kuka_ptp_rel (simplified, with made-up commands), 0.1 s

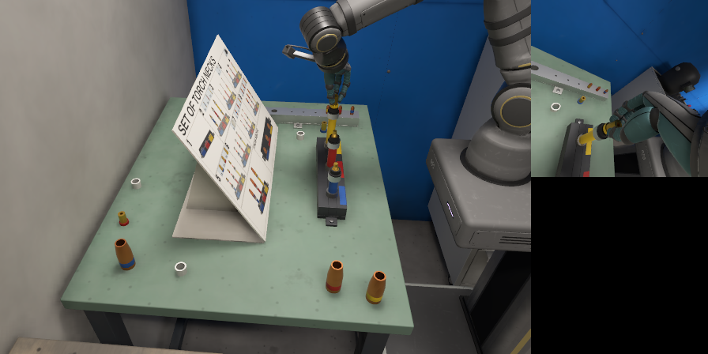R joints 32 24 40 97 -41 94 142, 421 -92 172, 0 0 -100, -58 -82 0, 8, tips 13 29 105, 20 49 106, 5 49 106. Torso joints 568. Base. Camera 515 743 627, 6 -76 -64, -100 -8 0

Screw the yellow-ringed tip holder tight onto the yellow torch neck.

PTP_REL {A1 1.83, A2 -4.21, A3 1.41, A4 5.07, A5 -2.15, A6 -6.20, A7 -7.80}
GRIP(0.0)
SET_thumb({thumb_x 0.0, thumb_y -3.1, thumb_z 1.1})
SET_index({index_x 1.0, index_y 1.8, index_z 0.0})
SET_middle({middle_x 0.0, middle_y 2.0, middle_z 0.1})
